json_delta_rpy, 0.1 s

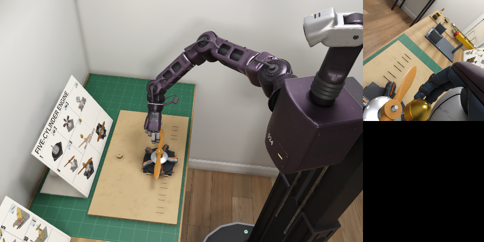R 386 -366 156, 1 5 -100, 34 94 5, 23, tips 13 20 104, 20 56 105, 5 55 105, -9 36 47, -18 35 43. Base. Camera 549 476 1179, -20 -65 -73, -97 24 5

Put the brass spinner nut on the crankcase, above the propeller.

{"arm": {"position": {"x": -1.0, "y": 2.1, "z": -1.5}, "rotation": {"roll": -0.8, "pitch": 0.4, "yaw": 11.7}, "grip": 0.10}}
